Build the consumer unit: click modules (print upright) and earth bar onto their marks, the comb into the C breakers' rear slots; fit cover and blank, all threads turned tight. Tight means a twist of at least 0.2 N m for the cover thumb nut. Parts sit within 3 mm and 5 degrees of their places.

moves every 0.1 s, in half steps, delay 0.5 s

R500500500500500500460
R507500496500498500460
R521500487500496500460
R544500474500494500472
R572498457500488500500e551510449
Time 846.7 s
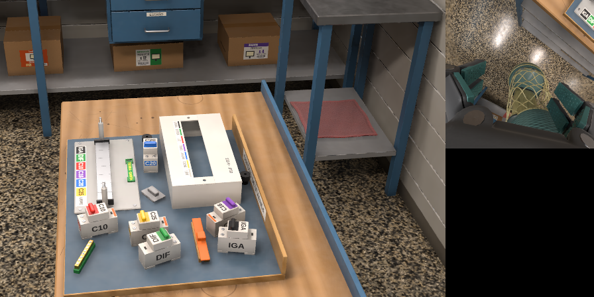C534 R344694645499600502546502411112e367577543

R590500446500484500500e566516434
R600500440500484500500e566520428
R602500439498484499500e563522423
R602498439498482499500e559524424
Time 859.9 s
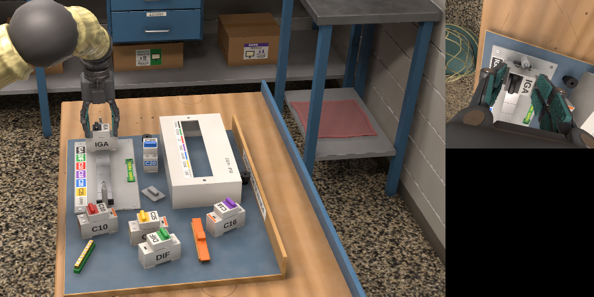C534 R430739633500600500599500516057e427627526

R538498415500568500500e491474433
R542498402500578500500
R544498396500582500500
R544498396500584500500e478470428
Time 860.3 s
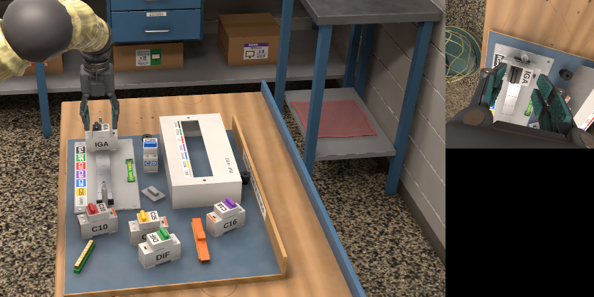C534 R431731630501600500600499508061e425621520

R546500397498584499500e477474430
R547500399498582499500e475472438
R543498398498582499500e472472441
R543498398498584499500e471472443
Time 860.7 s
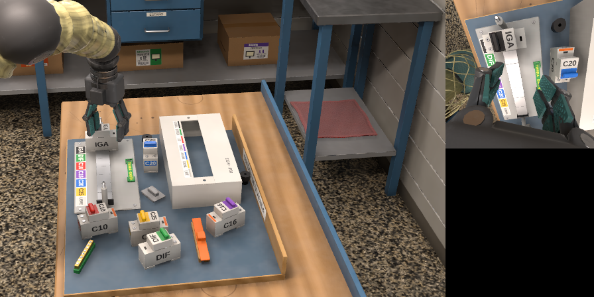C534 R440730610500600500590500457066e422614504

R544498396498584499500e470474449
R546500397498582499500e470474453
R545500399498582499500e470476460
R546498397498584499500e469478463
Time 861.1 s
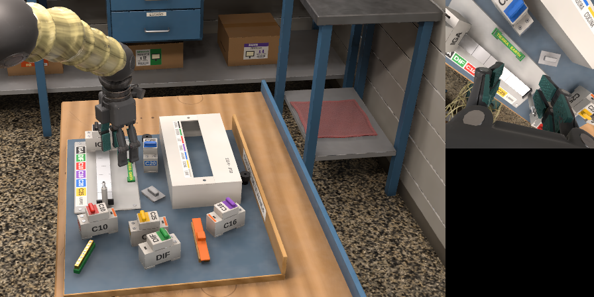C534 R450731587500600500546500411066e416609489

R546498397498584499500e469478470
R542500402498580499500e473480477
R539504412498572499500e480484483
R533508426499560498500e486488492
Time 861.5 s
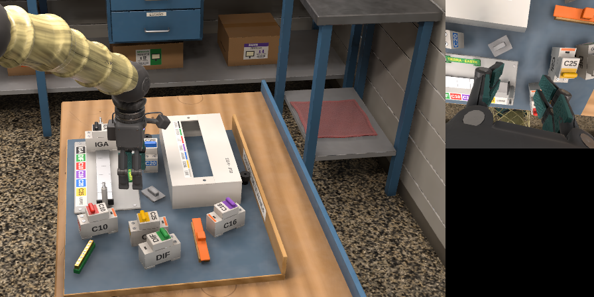C534 R460731565500600500484500401066e410604477

R524508449498542499500e492492500
R513508471498524499500e497496503
R505504489498510499500e499498504
hold
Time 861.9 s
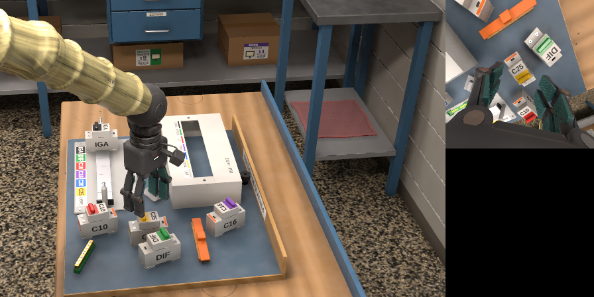C534 R469731542499600501429500429066e404600471

hold
hold
hold
hold
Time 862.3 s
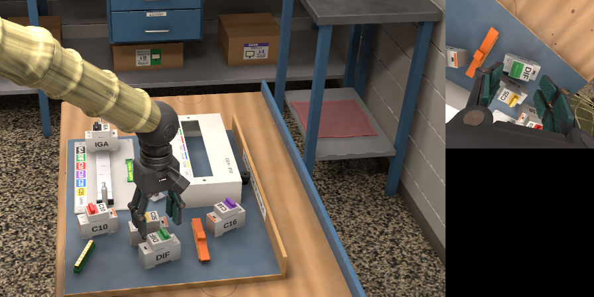C534 R474733532500600500412500452066e403600470

R499500504
hold
hold
hold
R498504499
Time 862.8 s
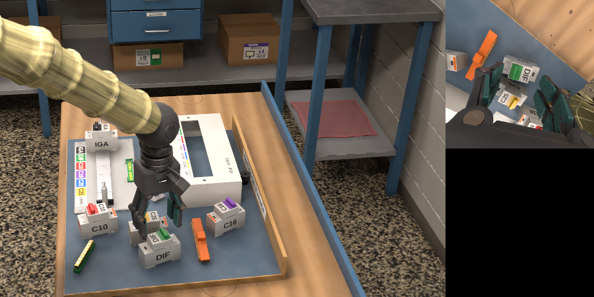C534 R474733532500600500412500452066e403600470

R498512501500502500500
R499522502
R499530502
R500530500
R498526499e513512504
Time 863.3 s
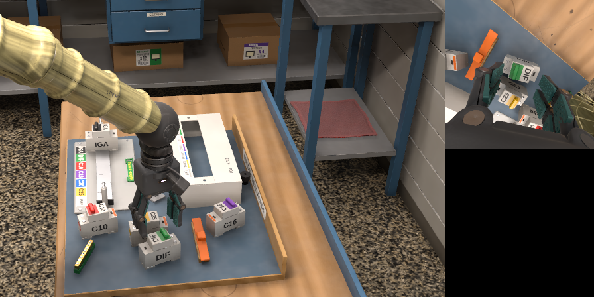C534 R474733532500600500412500452066e404600471

R499518502e508508500
R499510502e504504501
Re502502501
hold
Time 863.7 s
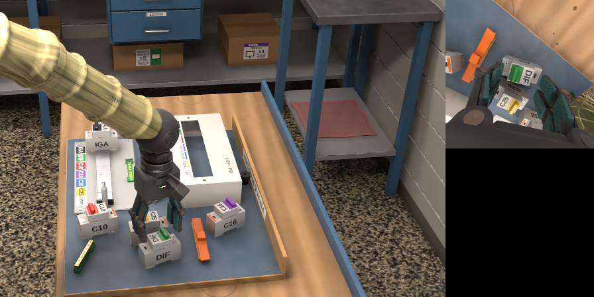C534 R474738533499600500412500453066e406601473

hold
R500500500500500500469
hold
hold
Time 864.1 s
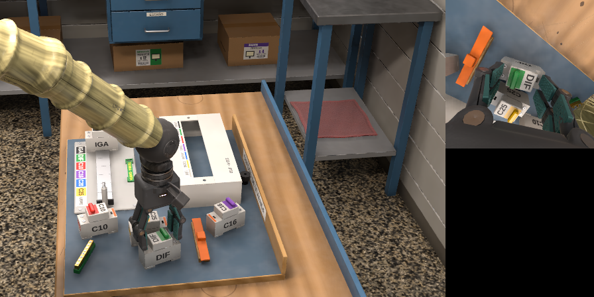C534 R474742533500600500412500453066e408603474

hold
hold
hold
hold
hold
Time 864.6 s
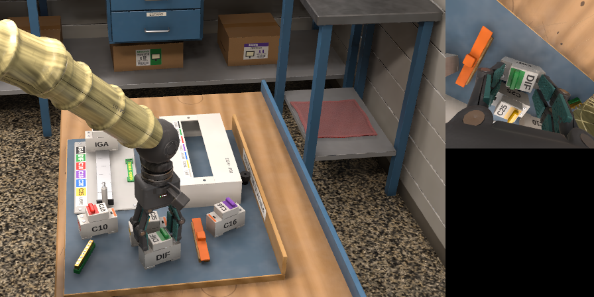C534 R474742532499600500412500453045e408603474

R498484501
R498464501
R496436507501494498500e472476483
R490414518500486500500e467474477
R480416540500466500500e474480482
R471436562500444500500e488492490
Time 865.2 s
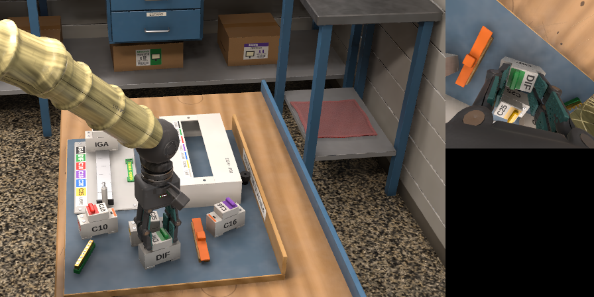C534 R474742532499600500412499453044e407602473

R463464581500426500500e506506502
R458486592499416502500e522518511
R456496595499414502500e530524519
R456498595502414501500e532524524
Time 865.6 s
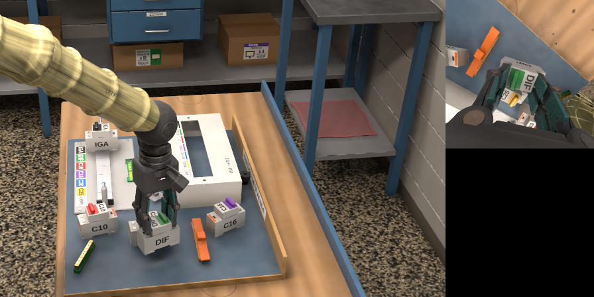C534 R472725537500600500419500441044e401597469

R454500595502414501500e533524529
R453500594502414501500e534526533
R454500597502414501500e534526540
R454500597500412500500e534526546
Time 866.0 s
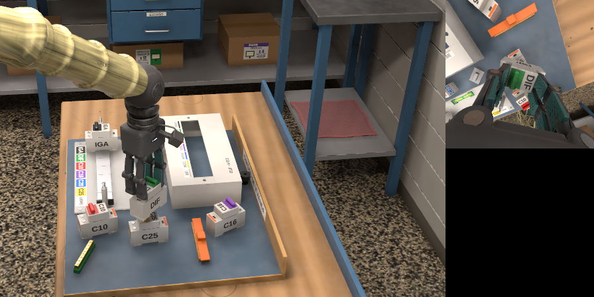C534 R463720556500600499468499405044e404600472

R454500595499412502500e532528552
R454500595501412502500e530528553
R454498595502414501500e529528557
R454500595502414501500e529530561
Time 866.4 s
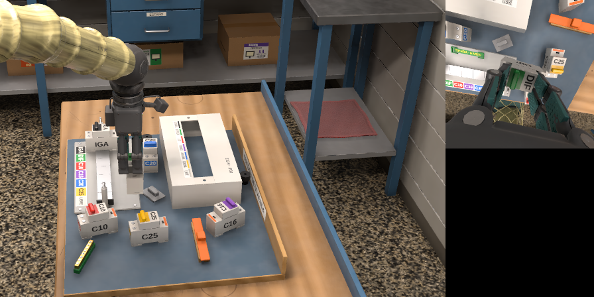C534 R453720577500600500533500406044e411605480

R455514593501416502500e530534568
R458528590502418501500e528540571
R465548573500432500500e528544565
R474560553500452500500
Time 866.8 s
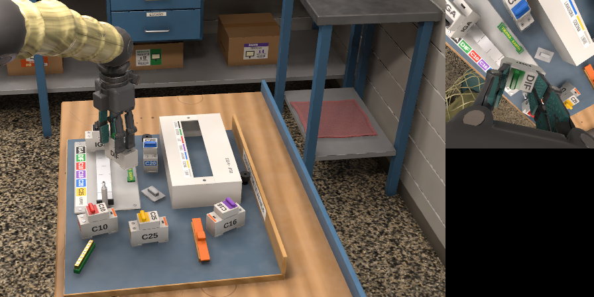C534 R444720595500600499580500440044e418611493

R487552529502472501500
R494532513502488501500
R498514501
hold
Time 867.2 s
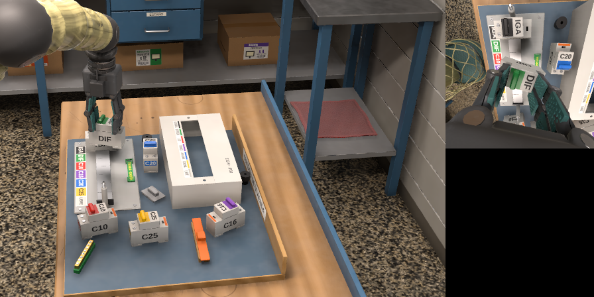C534 R435725615500600499600500498044e424619508

hold
hold
hold
hold
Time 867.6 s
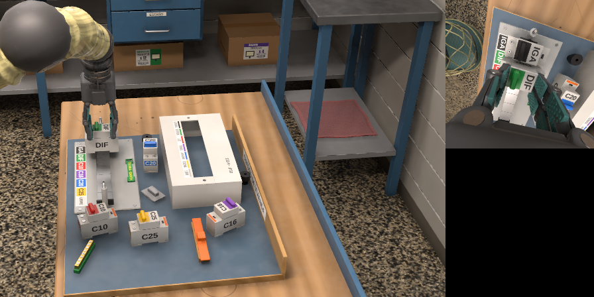C534 R432735620500600500599500517044e427623513

R501498498
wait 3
R499506504
R498512508
R498514506
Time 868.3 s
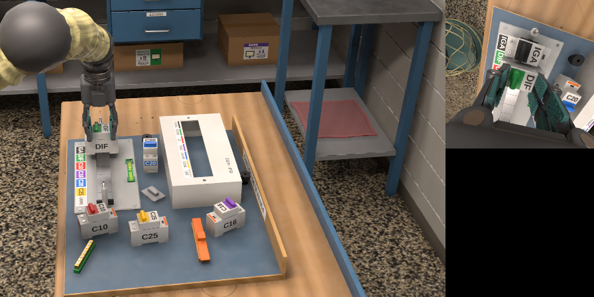C534 R432735620500600500599500516044e427623513

R499514504
R498514501
R498514499
R500516500e506512500
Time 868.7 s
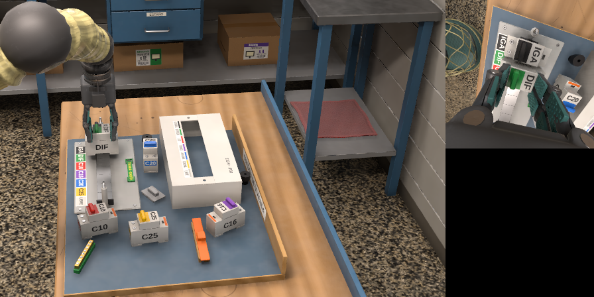C534 R432736621500600500599500516044e427624514

R499518498500498500500e508514502
R501528498e508516507
R500536500
R501536498
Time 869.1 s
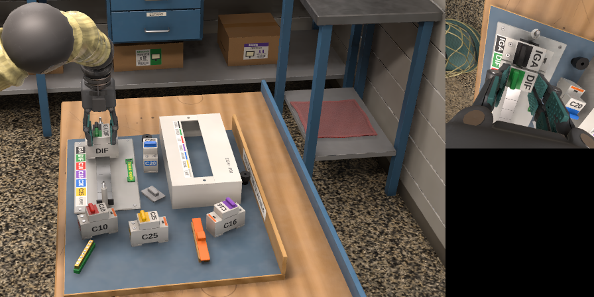C534 R432739622500600500599500516044e428625516

hold
R501528498
R500520500
R500514500
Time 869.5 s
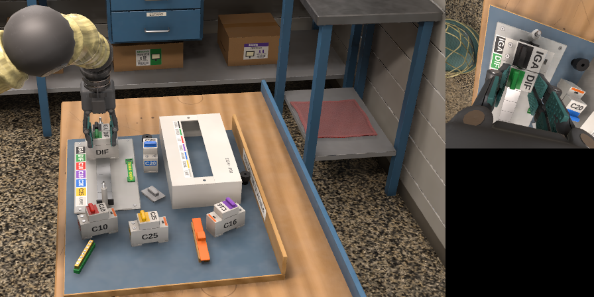C534 R432740622501600501599499517044e428626515

R500508500
hold
hold
R500500500500500500500
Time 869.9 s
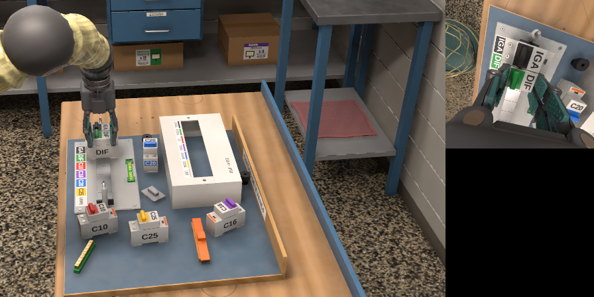C534 R432740622501600501599499517044e428626515

hold
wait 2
R500498500
hold
hold
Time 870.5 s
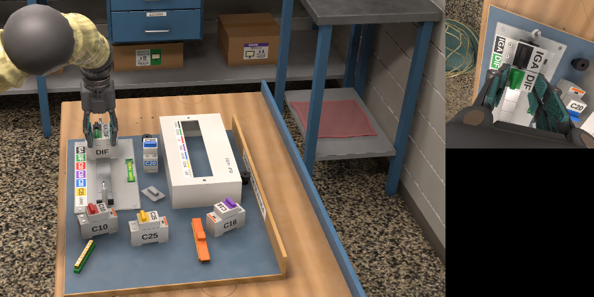C534 R432740622501600501599499517044e428625515

hold
R500500500500500500512
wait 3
R498498499
R498490499498500501500
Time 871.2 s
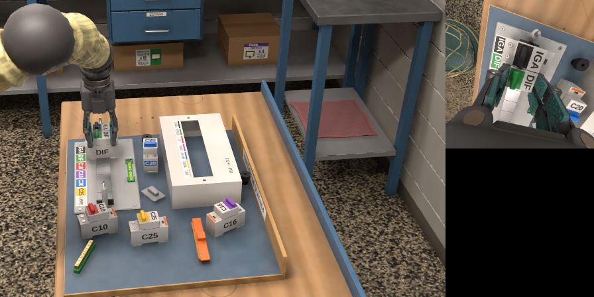C534 R432740622501600501599499517051e428625515

R500478500
R502462494
R501456482500498500509
R502468459500496500500e497488449
R508484433500494500500e501498429
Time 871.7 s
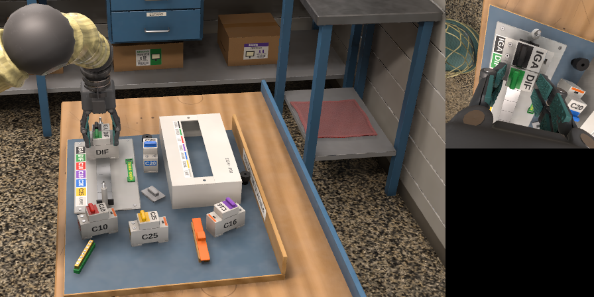C534 R432739621500600501599500517057e428625515

R511496407500492500500e499500408
R512498391500490500500e495502392
R512498386500490500500e493508387
R512498386498490499500e489512386
